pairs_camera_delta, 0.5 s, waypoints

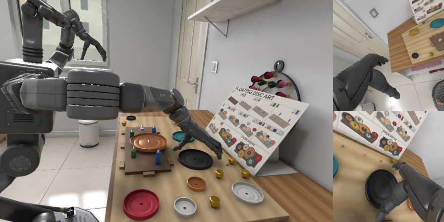R 110 160 669, -6 96 28, 99 10 -12, 96, tips 15 -33 109, 21 127 110, 4 128 111, -12 128 107, -30 123 86. L -414 -297 1018, -7 96 27, -89 7 -46, 96, tips 15 12 123, 21 -106 124, 4 -106 125, -13 -107 122, -28 -104 102. Base. Camera 372, 7 -96 -27

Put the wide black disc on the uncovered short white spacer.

R: position x=-1 y=+17 z=+6 rotation rx=+0.0 ry=+0.0 rz=-0.1 thumb thumb_x=+0 thumb_y=+0 thumb_z=+0 index index_x=+0 index_y=+0 index_z=+0 middle middle_x=+0 middle_y=+0 middle_z=+0 ring ring_x=+0 ring_y=+0 ring_z=+0 little little_x=+0 little_y=+0 little_z=+0 | L: position x=+0 y=+0 z=+0 rotation rx=+0.1 ry=-0.1 rz=+0.2 | base forward=+1 left=+0 turn_left=+0.0
